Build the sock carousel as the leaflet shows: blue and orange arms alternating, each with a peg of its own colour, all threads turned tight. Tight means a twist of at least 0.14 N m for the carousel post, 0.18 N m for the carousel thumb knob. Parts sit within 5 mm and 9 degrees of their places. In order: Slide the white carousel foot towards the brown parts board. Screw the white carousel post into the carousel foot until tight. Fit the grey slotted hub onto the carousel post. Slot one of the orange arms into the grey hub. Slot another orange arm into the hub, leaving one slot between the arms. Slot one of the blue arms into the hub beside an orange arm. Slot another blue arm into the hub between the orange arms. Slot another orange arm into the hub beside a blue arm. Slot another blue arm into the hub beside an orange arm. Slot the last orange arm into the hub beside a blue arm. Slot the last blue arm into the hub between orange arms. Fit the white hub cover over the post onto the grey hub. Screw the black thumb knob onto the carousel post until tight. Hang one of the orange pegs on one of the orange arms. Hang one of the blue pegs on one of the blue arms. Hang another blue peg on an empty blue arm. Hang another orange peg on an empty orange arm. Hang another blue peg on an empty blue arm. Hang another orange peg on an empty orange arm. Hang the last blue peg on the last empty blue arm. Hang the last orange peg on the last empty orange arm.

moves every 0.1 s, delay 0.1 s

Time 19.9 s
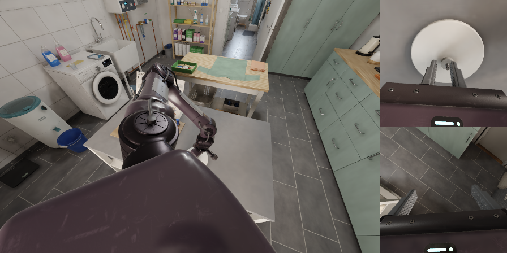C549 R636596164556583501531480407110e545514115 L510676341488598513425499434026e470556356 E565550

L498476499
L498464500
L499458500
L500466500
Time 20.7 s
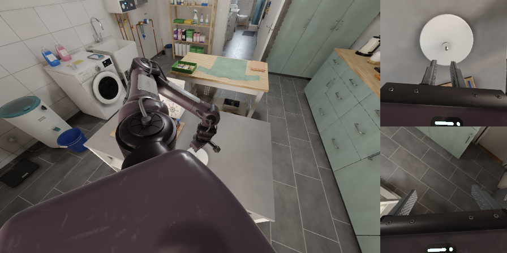C549 R636596164556583501531480407110e545514115 L510656341488598513425500434026e459550354 E565550

hold
hold
L499499500
B498502501
B490509505
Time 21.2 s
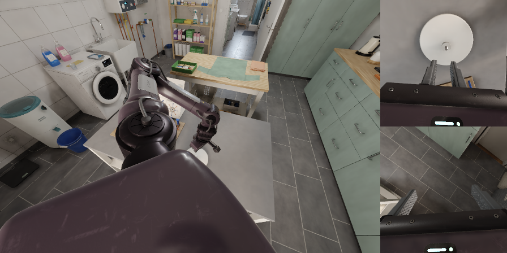C549 R636596164556583501531480407110e545514115 L510656341488598513425500434026e459550354 E565550

B479518511
B468527516
B460533521
B456537523
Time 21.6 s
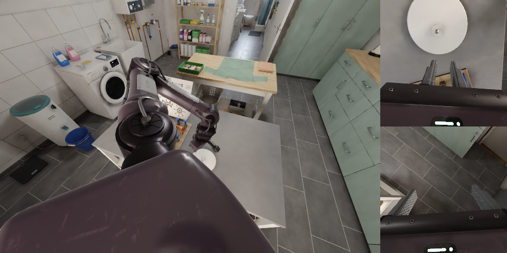C549 R634596164556583501531481407110e542513115 L509656342488598513425499434026e455550354 E565550

B455538523
B458536522
B464531519
B472524515
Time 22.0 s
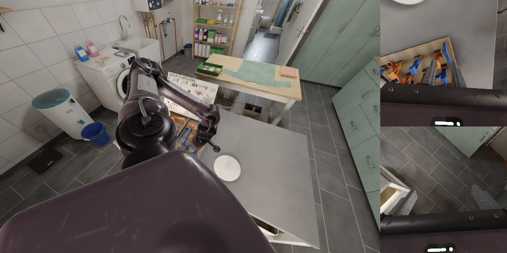C550 R637595164556583501530480407110e549514113 L511656341489599513425500434026e465550353 E565550

B481515510
B492506505
B496507504
B493517508
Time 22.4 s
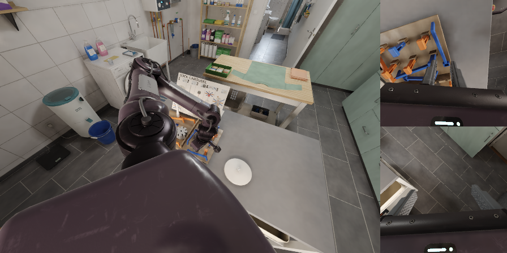C550 R637595163556583501530480407110e548514114 L512656341489599513425500434026e462550354 E565550

B487531513
B482543518
B478550522
B476552523
